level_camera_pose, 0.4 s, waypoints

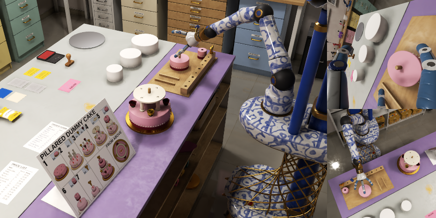R 102 1087 2079, -65 57 49, 46 82 -34, 142, tips 0 -82 147, 78 45 142, -78 45 143. Base. Camera 1245, 0 60 80, 100 0 0
R526772770435557549546582466142t500500500i500500500m500500500 B500500500

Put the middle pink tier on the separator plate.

R523790772434557550545583466142i499500500
